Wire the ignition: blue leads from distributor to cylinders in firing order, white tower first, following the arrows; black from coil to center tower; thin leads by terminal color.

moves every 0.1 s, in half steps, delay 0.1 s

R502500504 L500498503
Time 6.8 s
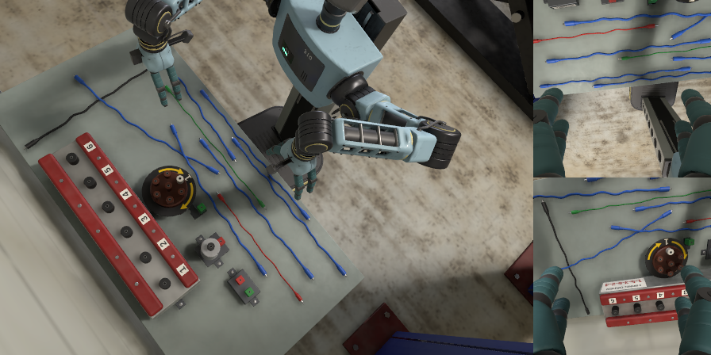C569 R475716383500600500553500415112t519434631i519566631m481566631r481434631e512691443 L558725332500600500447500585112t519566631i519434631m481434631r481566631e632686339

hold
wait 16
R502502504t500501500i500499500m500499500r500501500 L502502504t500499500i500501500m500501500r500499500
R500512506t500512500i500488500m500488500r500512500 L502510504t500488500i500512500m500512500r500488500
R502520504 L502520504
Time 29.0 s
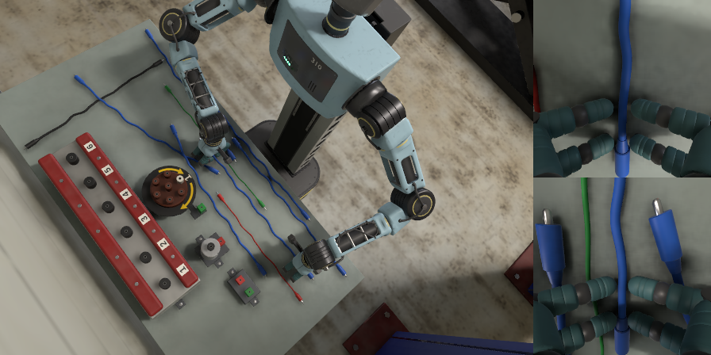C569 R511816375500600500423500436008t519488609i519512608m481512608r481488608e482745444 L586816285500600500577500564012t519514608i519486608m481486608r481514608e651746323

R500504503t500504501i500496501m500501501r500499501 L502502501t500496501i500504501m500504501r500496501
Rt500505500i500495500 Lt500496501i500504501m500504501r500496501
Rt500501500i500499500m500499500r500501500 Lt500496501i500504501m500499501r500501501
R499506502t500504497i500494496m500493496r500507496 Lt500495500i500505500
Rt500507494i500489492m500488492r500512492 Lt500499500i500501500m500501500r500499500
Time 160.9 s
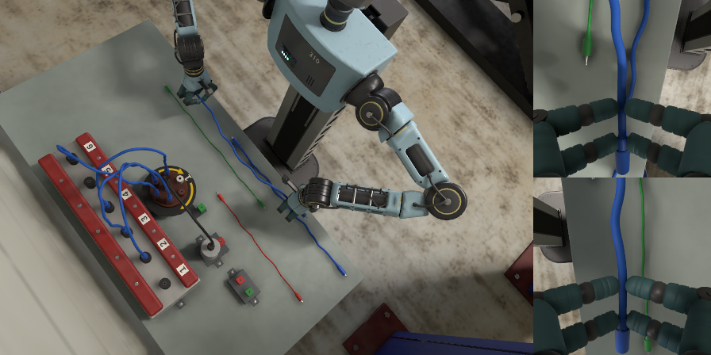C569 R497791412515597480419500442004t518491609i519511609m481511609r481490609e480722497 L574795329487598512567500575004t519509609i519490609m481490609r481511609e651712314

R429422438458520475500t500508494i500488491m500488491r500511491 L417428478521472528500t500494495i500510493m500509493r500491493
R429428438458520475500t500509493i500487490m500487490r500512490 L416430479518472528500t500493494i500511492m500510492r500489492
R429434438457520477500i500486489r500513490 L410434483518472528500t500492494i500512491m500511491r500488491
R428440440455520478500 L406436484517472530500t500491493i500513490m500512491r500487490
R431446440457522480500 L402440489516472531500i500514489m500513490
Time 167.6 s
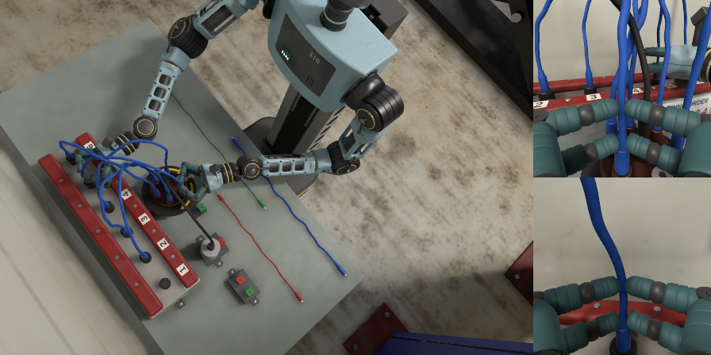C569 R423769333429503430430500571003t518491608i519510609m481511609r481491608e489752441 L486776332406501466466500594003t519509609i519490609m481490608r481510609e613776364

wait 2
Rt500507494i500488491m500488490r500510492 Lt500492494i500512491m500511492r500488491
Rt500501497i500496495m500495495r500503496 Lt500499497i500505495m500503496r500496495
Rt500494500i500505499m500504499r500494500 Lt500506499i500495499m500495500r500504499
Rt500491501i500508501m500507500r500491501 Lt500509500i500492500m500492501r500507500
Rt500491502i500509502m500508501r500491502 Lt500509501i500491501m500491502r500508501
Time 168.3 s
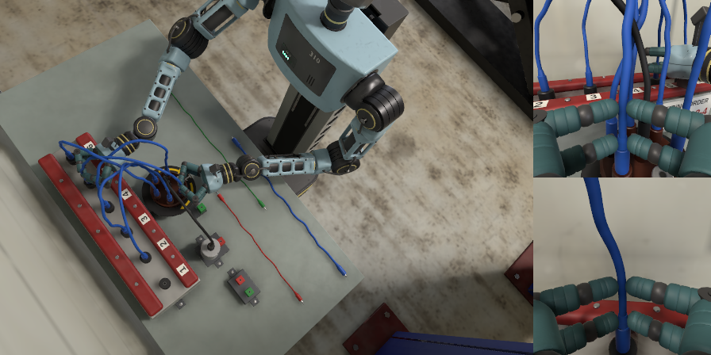C569 R423770333429503430430500571007t518488608i519512607m481513608r481488608e489752441 L486776332406502466466500594007t519512608i519489608m481488608r481513608e613776364

Rt500495501i500506501m500507501r500492501 Lt500505501i500494501m500493501r500506501
Ri500502500m500502500r500497500 Li500498501m500497501
Rr500500501 L503496503r500501500
R508498506m500499500r500501500 L506498502t500499500m500501500r500499500
R512500510r500501500 L513500503
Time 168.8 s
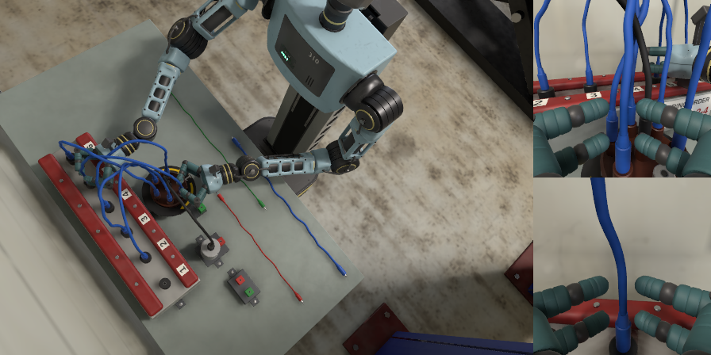C569 R423770332429503430430500571021t518482609i519518609m481519609r481481609e489752441 L486777332406501466466500594021t519519609i519482609m481481609r481519609e613776365

R526498522500494500500 L526502501
R545496537500488500500 L544504495
R564494548500478500500 L550506490498504496500
R580490557501470498500 L544514487492512488500
R593488560503462497500 L536524488488518480500
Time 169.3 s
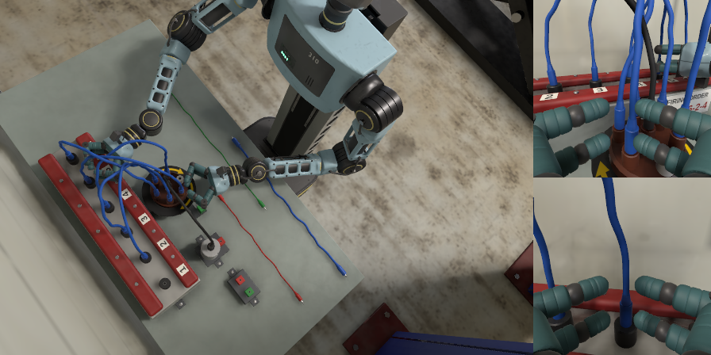C569 R430770338434503425425500566020t518482609i519518609m481518609r481481609e488754450 L492777331406502467467501594020t519518609i519482609m481482609r481518609e619776365

R601488560503454497500 L533536488486522473500
R603488560504450495500 L537548489487522469500e541444363
R605488559505448497500 L545554490487522466500
R600488555507446495500 L551556488487520463500
R592490548508446496500 L558560486488520461500
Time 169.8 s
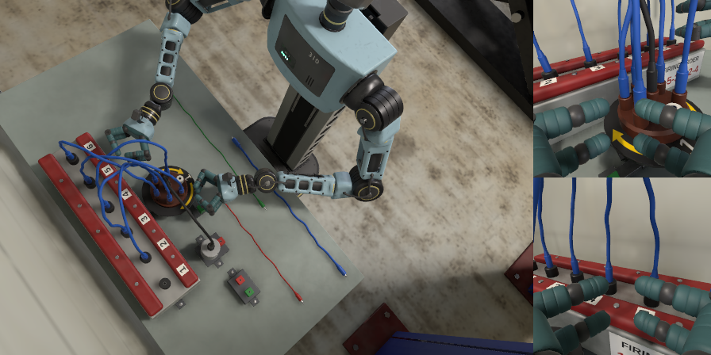C569 R449768349459507409409501541020t518482609i519518609m481518609r481481609e485751472 L499785329404518480482514597020t519518609i519482609m481482609r481518609e628768342

R583492544508446496500 L565560481488518461500
R577496538510448498500 L569560477489516460500
R571498536513448497500 L573558475489514460500
R568500534514448499500 L576556472489512460500
R568500534516448500500 L579554467489512460500
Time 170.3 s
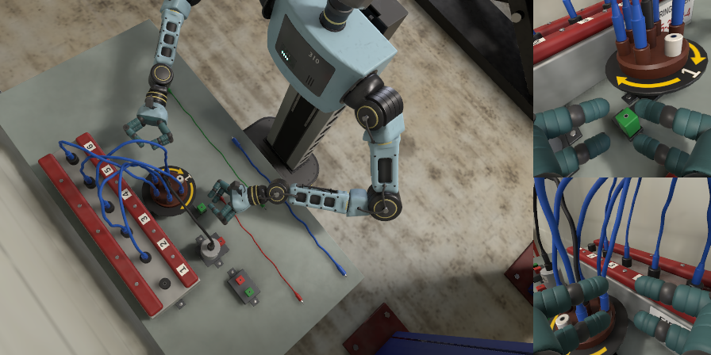C569 R466767357492514401400501508020t518482609i519518609m481518609r481481609e485746484 L512797326409541488498524597020t519518609i519482609m481482609r481518609e634754324

R568502534516448500500 L582550464488512459500
R568504534517450501500 L586544460486512460500
R570504535520450504500 L590540458486510460500
R571506536523452506500 L591536456486510460500
R576508537526454509500 L592532455486510460500
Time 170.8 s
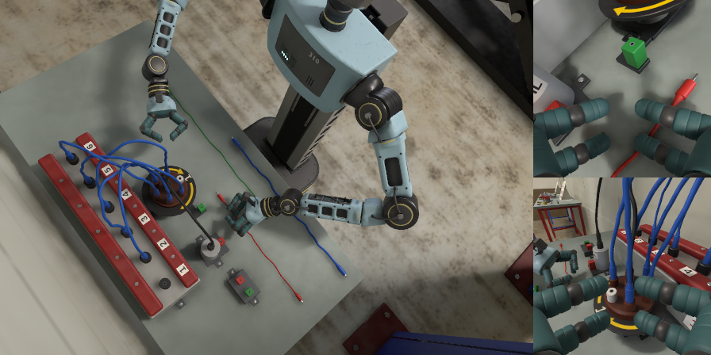C569 R480768363524525406403501475020t518482609i519518609m481518609r481481609e483741488 L528807318422562490513531594020t519518609i519482609m481482609r481518609e637739315

R579512540529456512500 L593526450486510460500
R583514541533460514500 L593520450486510460500
R585516542536464517500 L598516449485510459500
R589518540539472522500 L599514447486510460500
R589522540542480525500 L603510445486512460500r500503503
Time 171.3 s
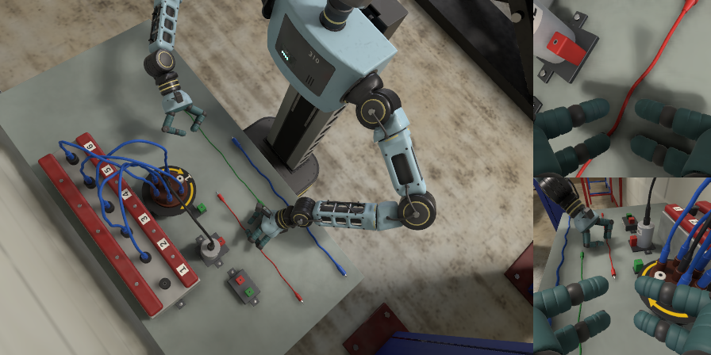C569 R496771371545545423413501451020t518482609i519518609m481518609r481481609e480734488 L546812309441580488528535589019t519518609i519482609m481482609r481515607e642727311

R590524539542486527500 L603506445486512460500r500504504
R587526536544492529500 L604500446488514461500r500505504
R582528532544498529500 L605494449488516461500r500505504
R578532528544502529500 L606486451491518461500r500505504
R573534525543504530500 L605480452491518461500r500504503
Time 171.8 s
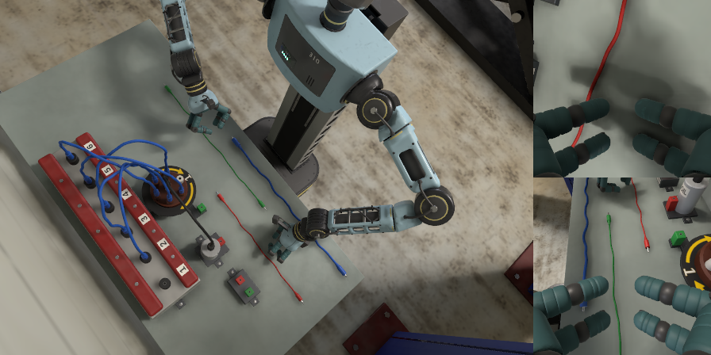C569 R513777378539573444417502444020t518482609i519518609m481518609r481481609e477730485 L567813298462591484545533583019t519518609i519482609m481482609r481519610e648717312

R570538519543506530500 L606474458495520462500r500500499
R568542515543506530500e492532394 L604470462497522463500r500498498
R565546510543502530500e500536378 L608466467501522464500
R563550506543500530500e509534367 L610464474504522467500
R561556499543494530500e520534360 L611464483508524468500e535464529
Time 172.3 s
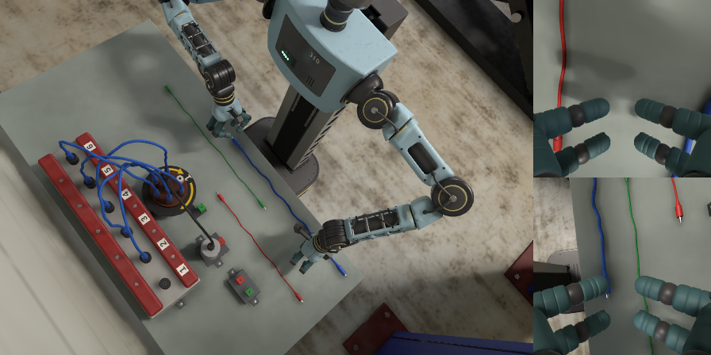C569 R526786382522592467416501447020t518482609i519518609m481518609r481481609e475736468 L588808290484598486563522575019t519518609i519482609m481482609r481519610e655708316

R559562492541490529500e533532358 L609466492513524472500
R554568485538484529500e544528362 L603474498518522478500
R548572477537480528500 L598488501520520483500
R536562478529482524500 L577496502517516488500
R523540485518488515500 L548500501
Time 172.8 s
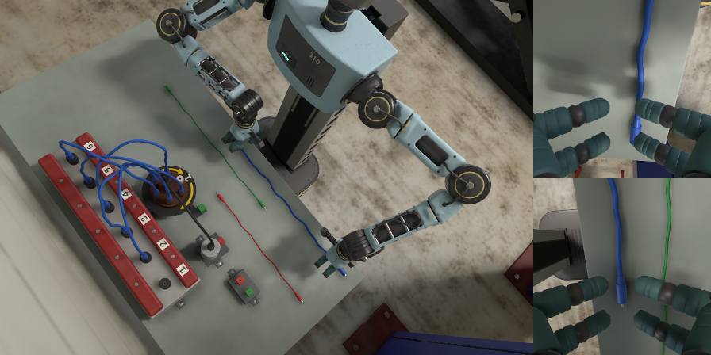C569 R537799379505600494420500440020t518482609i519518609m481518609r481481609e481742441 L609803288498600496575504566019t519518609i519482609m481482609r481518609e661701322

hold
hold
hold
hold
hold
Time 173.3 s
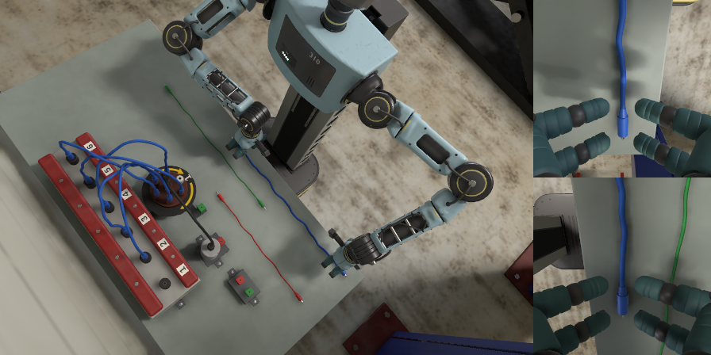C569 R538803378500600500423500437020t518482609i519518609m481518609r481481609e485744433 L613803288500600500577500563019t519518609i519482609m481482609r481518609e662700323

hold
hold
R499500504
hold
R499502504
hold
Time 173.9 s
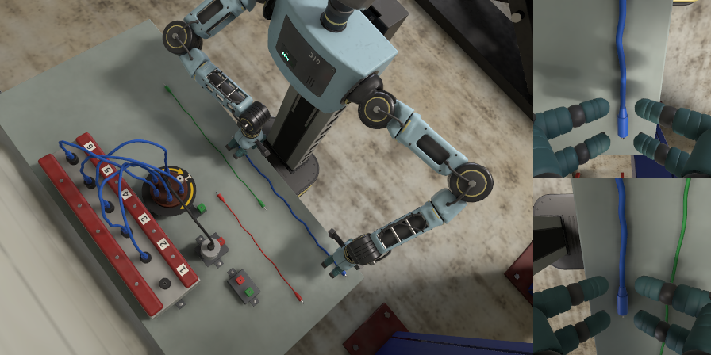C569 R538803378500600500423500437020t518482609i519518609m481518609r481481609e485744433 L613803288500600500577500563019t519518609i519482609m481482609r481518609e662700323

hold
hold
R499522504500498500500 L502522501
R499546504 L503546503
R499564504500496500500 L503564503
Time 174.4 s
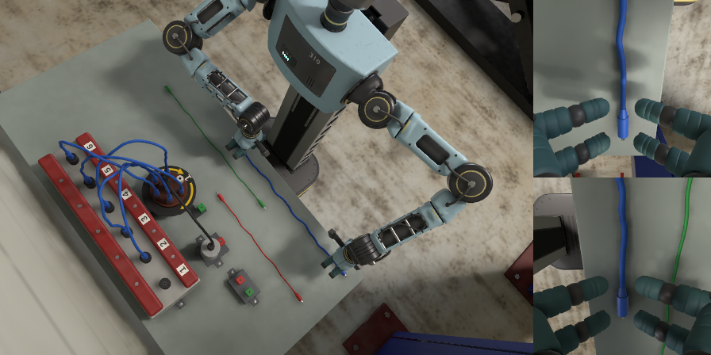C569 R538804378500600500423500436020t518482609i519518609m481518609r481481609e485744434 L613805288500600500577500563019t519518609i519482609m481482609r481518609e662700323

R500566503 L502566501
R499556502 L500556503
R500542503 L500540503
R500526503 L502524504
hold
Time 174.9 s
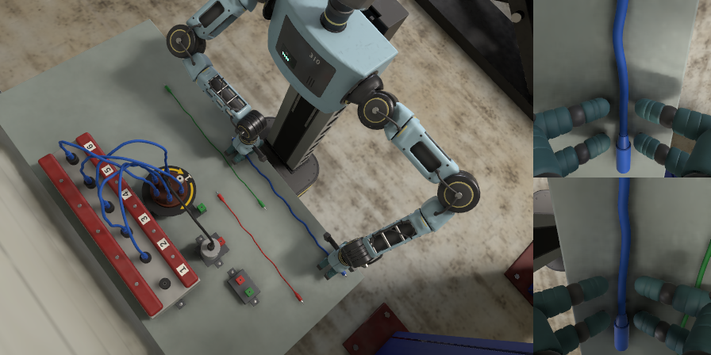C569 R538816378500600500424500435020t518482609i519518609m481518609r481481609e488748435 L614816287500600500577500563019t519518609i519482609m481482609r481518609e658706319

hold
Rt500500501i500500501 L500506503
Rr500500501 Lt500501501
Rm500500501 Li500499501
Rt500504501i500496501m500496501r500504501 Lt500496501i500504501m500504501r500496501
L500506503
R499508502t500504501i500496501m500496501r500504501 L500508503t500496501i500504501m500504501r500496501
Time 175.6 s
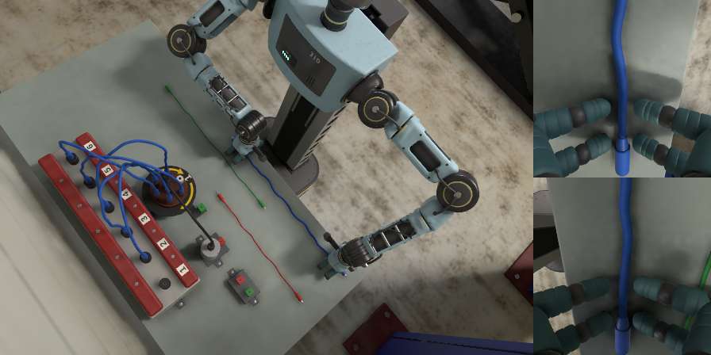C569 R538816378500600500424500435016t518484609i519516609m481516608r481484608e488748435 L614816288500600500577500563015t519516608i519484608m481484608r481516608e657706318

R499506502t500504501i500496501m500496501r500504501 L499506502t500496501i500504501m500504501r500496501
R499504502t500504501i500496501m500496501r500504501 L499504502t500496501i500504501m500504501r500496501
Rt500504501i500496501m500496501r500504501 Lt500496501i500504501m500504501r500496501
Rt500504501i500496501m500501501r500499501 Lt500496501i500504501m500499501r500501501
Rt500505500i500495500 Lt500495500i500505500
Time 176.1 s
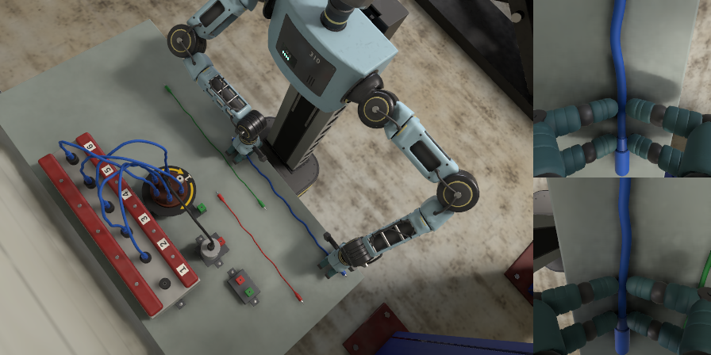C569 R538816378500600500424500435005t518490609i519511609m481511609r481489609e488748435 L614816288500600500577500563005t519510609i519489609m481488609r481512609e658706318

Rt500502500i500499500m500499500r500501500 Lt500499500i500501500m500501500r500499500
Rt500503497i500494496m500493496r500507496 Lt500496497i500506496m500507496r500493496
R499504502t500507494i500489491m500488492r500512492 L499504502t500493494i500511492m500512492r500488492
R499498502t500509492i500485488m500485489r500514489 L499498502t500491493i500514489m500515489r500486489
R499488502t500509493i500486489 L499488502t500491493
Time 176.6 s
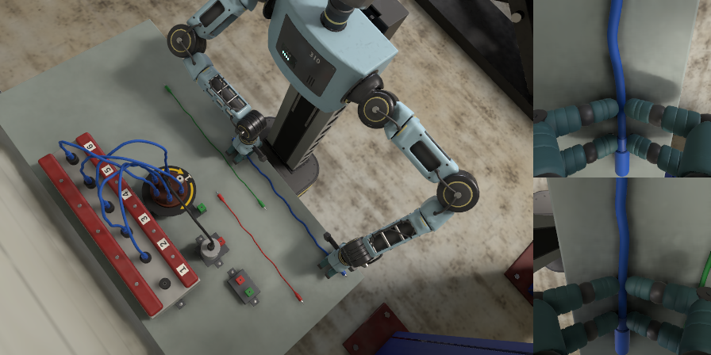C569 R538816378500600500424500435003t518491609i519510609m481510608r481490608e488748435 L614816288500600500577500563003t519509609i519489609m481490608r481510608e658706318

R500474503m500487490 L500474503m500513490
R499462504t500507495i500490493m500491493r500509493e491482495 L500462503t500492494i500512491m500511492r500488492
R499456504t500504497i500494496m500494496r500506496e490480494 L502454504t500495497i500508495m500507496r500492495
R500456503 L500454503t500496497i500507496m500505496r500494496
R500468503 L502466501
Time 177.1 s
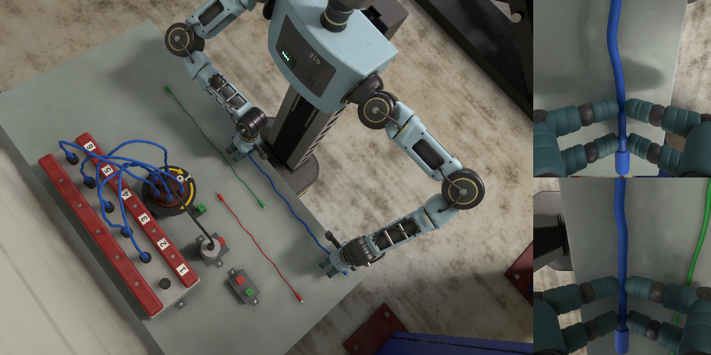C569 R538810378500600500424500435004t518491609i519510609m481510609r481490608e487746435 L614811288500600500577500563003t519509609i519489609m481490609r481511609e659704320

Ri500493496r500506496 Lt500496497m500506496
R500492503
L499496502
hold
hold
L500498503
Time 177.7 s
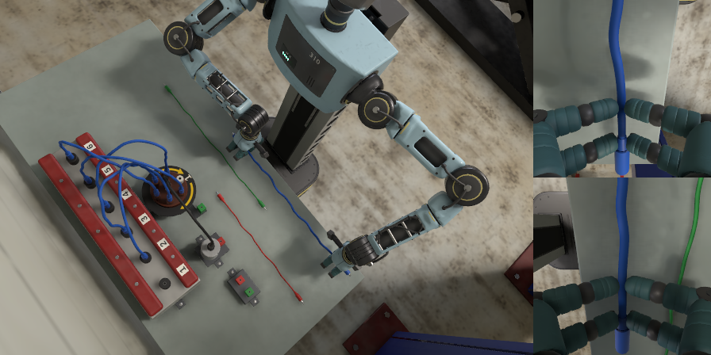C569 R538807378500600500424500435004t518490609i519510609m481511609r481490609e486745434 L614807288500600500577500563004t519509609i519489609m481489609r481511609e660702321

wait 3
L500498503
hold
hold
R499496502495504496500 L490486502503496503500
R497490500489506491500 L477474499508494506500
R494482501479510485500 L457452493514490512500
R492476501470512477500 L439436488519486518500
R489470501465514473500 L425424487523482522500
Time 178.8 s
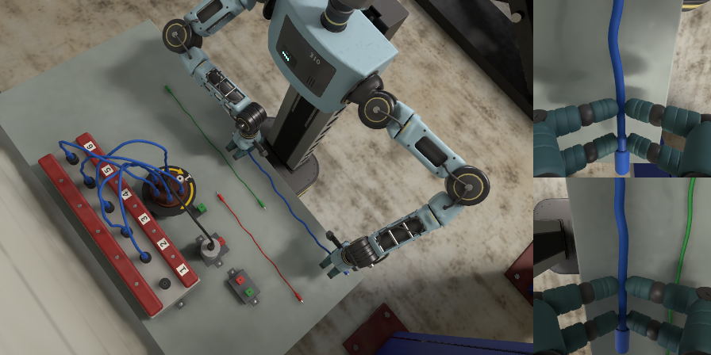C569 R538806378504600495422500437004t518490609i519510609m481511609r481490609e485745437 L611804287497600503576500565004t519509609i519489609m481489609r481511609e660702322

R487468500462514471500 L418420486525480523500
R487466500459514471500 L415420484524478525500t500495497i500508495m500508495r500492495
R486464498457512470500 L412422484522478526500t500494496i500510494m500509494r500491494
R487462500456510471500t500505497 L410424483522478526500i500509494m500508494
R486460501456508471500e488482599 L408424483521478528500m500509494
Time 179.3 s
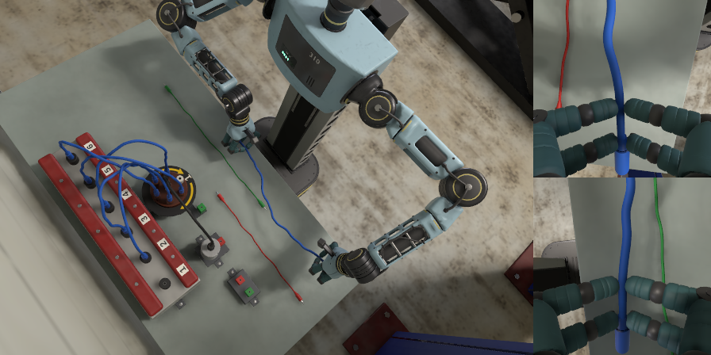C569 R536800377520593470417500445004t518490609i519510609m481511609r481490609e479745455 L595790284481597517566500575003t519509609i519490609m481490609r481511609e659703319

R483460502455506473500t500506496i500491494m500492494r500508494 L408428483521478528500t500493495i500511493m500510493r500490493
R483458502455504473500t500507495i500490493m500490493r500509493 L406430482520476529500t500492494i500512491m500511491r500488491
R482458503455502473500t500508495i500489492m500489492r500511492 L405434483520476529500t500491493i500513490m500512490r500487490
R480456502456502471500t500508494i500487490m500488491r500512491 L403436482517476530500i500514489m500513490
R479452503455500470500t500509493i500486489m500487490r500513490 L400440482517476530500r500487490
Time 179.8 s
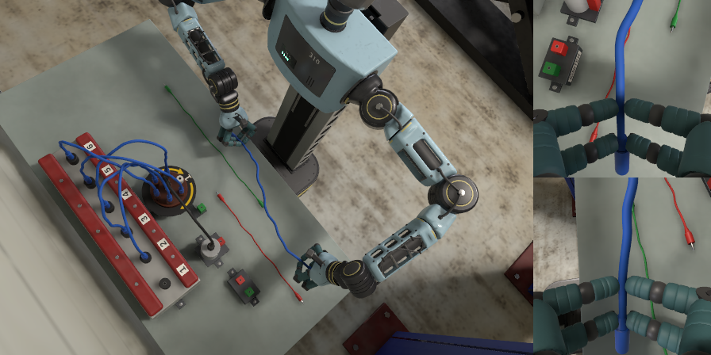C569 R533792376535575444415500448003t518491609i519510609m481510608r481490608e478741474 L576776280461588526554499584003t519509609i519490609m481490608r481510609e654707315

R476452504455500473500 L400442482514476530500
R475450502456502474500 L405448483513478529500t500492494i500513491m500511492r500488491
R473452501460502477500 L412454484511480527500t500491493i500514489m500513490r500487490
R470450498462506476500 L412458484509480526500
R463444495460510477500 L408458483511478527500
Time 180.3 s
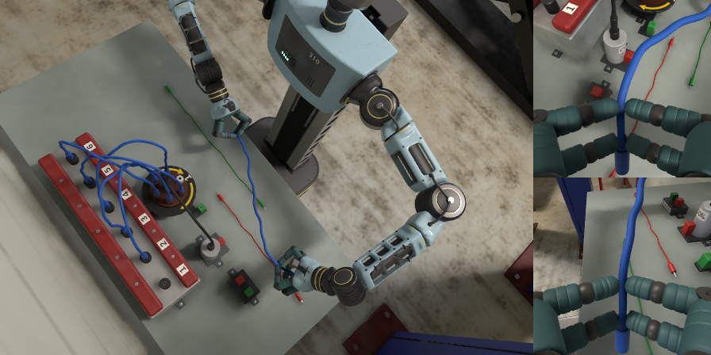C569 R530782376546549426415501447003t518491608i519510609m481510608r481490608e478734485 L557765276441576527541499591003t519509609i519490609m481490608r481510608e647711311

R451434493460518477500 L400458482510478529500i500513490m500511491r500488491
R442422491460524480500 L395458483508476530500m500512491e456516481
R432414488463532482500 L392460483507476532500i500514489m500513490r500487490e453516482
R423410477466538487500 L392462483507474532500
R416416466472542490500 L390462482507474532500
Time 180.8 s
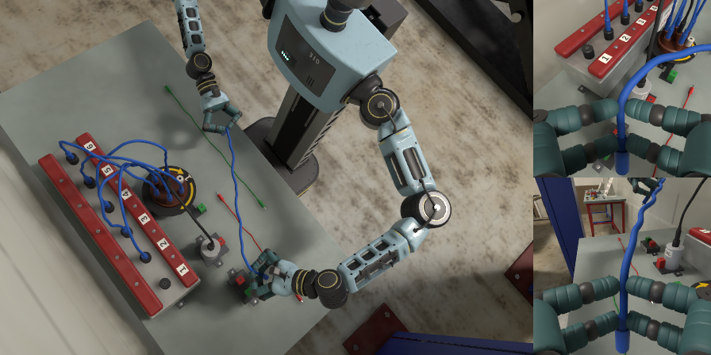C569 R520769373542522412410502457003t518491608i519510609m481510608r481490608e485737495 L537757273425562522527500596003t519509609i519490609m481490608r481510608e639715307

R421426455477546494500 L392464483506474534500
R430438450483550496500 L393464484506472534500
R443450447487552497500 L396466484503472534500
R454460446488552498500 L399468486503472534500
R461468447490552499500 L402470489500472534500
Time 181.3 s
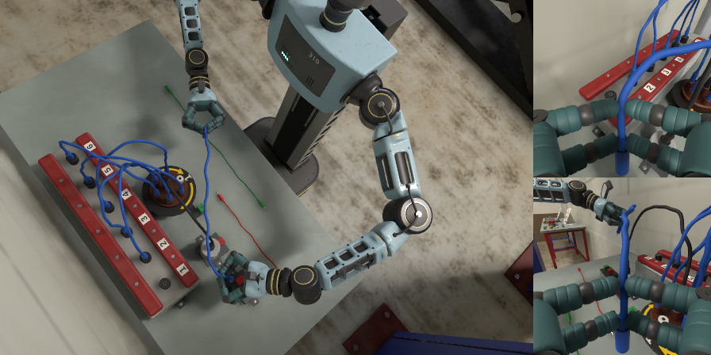C569 R504755365514508401401502486003t518491608i519510609m481510608r481490608e486740494 L515750269410543510511499599003t519509609i519490609m481490608r481510608e629719305

R467478449493552499500e498548431 L407474493500474534500
R471484450494552501500 L414476496497472534500
R474488453496552502500 L422482497497472534500
R477494455499552502500 L428488502496472533500
R477498455499554502500e543576408 L434502505494474532500
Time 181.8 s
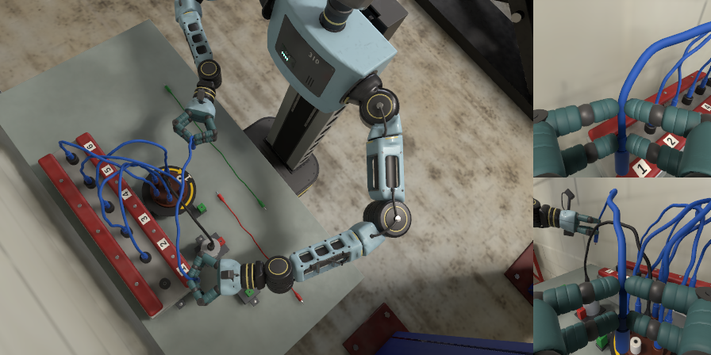C569 R495751354479504402402501521003t518491608i519510609m481510608r481490608e485748482 L497744266403522494493500600003t519509609i519490609m481490608r481510608e619726304

R479506456499554502500 L435522506494476529500
R478518458497554500500 L442544504495478525500
R478530458497552500500 L453560503496482517500
R478544461497550500500 L467568502497486510500
R481556466499542502500 L477568502
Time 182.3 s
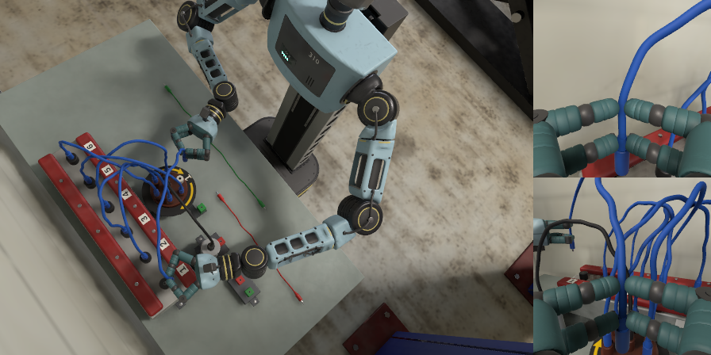C569 R489754346446503416416500554003t518491608i519510609m481510608r481490608e494761464 L484748266402504479479500598003t519509609i519490609m481490608r481510608e607741311

R486562473500532500500 L486564501500494503500t500492494i500512490m500511491r500488491
R493564481500520500500 L489560501t500494496i500509494m500508495r500492495
R495554488 L492548504t500496497i500507496m500506496r500494496
R497534495t500508494i500488490m500488491r500511491 L495530503
R498516499498502499500t500506497i500491494m500492495r500507495
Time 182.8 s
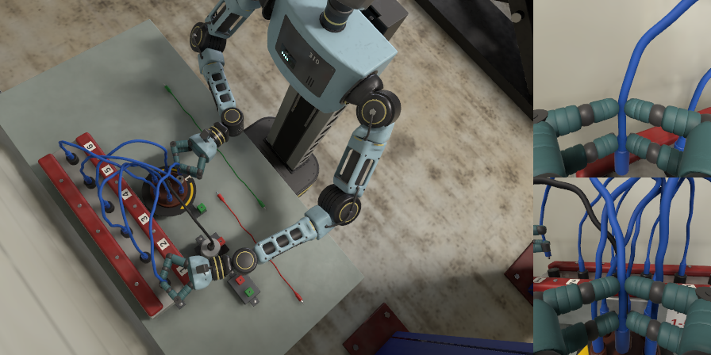C569 R486766341430503429429500570003t518491608i519510609m481510608r481490608e504767454 L480760265403501475475500597003t519509609i519490609m481490609r481510609e598752320

Rt500504497i500494495m500494496r500505496
hold
R502500501500500500500i500493495r500506496
hold
R500504503 L500502503
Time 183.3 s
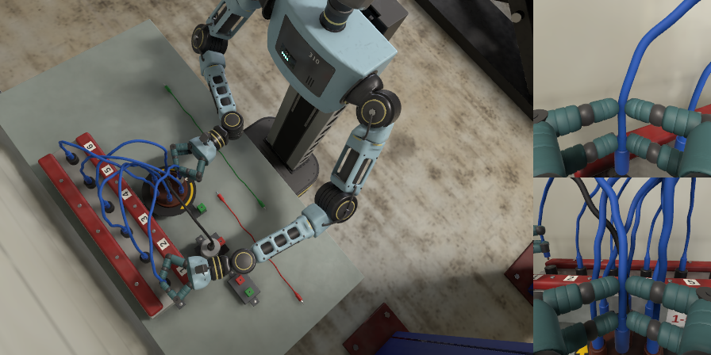C569 R485768340429503430430500571004t518491609i519510609m481510609r481490608e505768453 L480762265403501475475500597004t519509609i519490609m481490609r481511609e597753321

R500514503503500500500e494498498 L502512501
R497524503 L504522501
R499526502 L504526501
R499524502 L503524503
R500522503 L502522504
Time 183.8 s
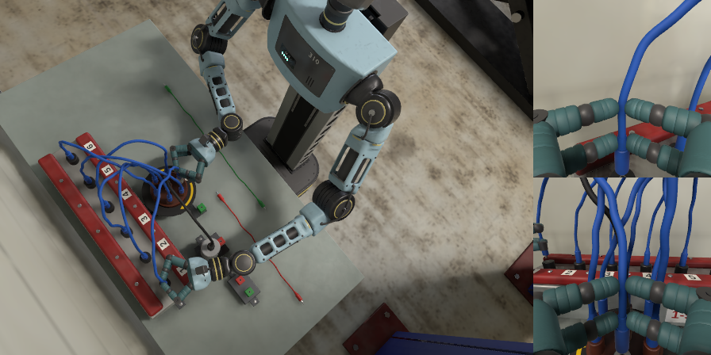C569 R485771340429504430430499571004t518491609i519510609m481510609r481490608e504768453 L480765265403501475475500597004t519509609i519490609m481490609r481511609e596754323

R500522503 L500522503
R500522503 L499522502
R499524502t500505497m500493495r500507496 L499526502t500495497i500507495r500493495
R497528500t500506496i500491493m500492494r500508494 L497532497500498500500t500494496i500509494m500508494r500491494
R495532496i500490492m500490493r500510493 L495538496t500493495i500510493m500510493r500490493
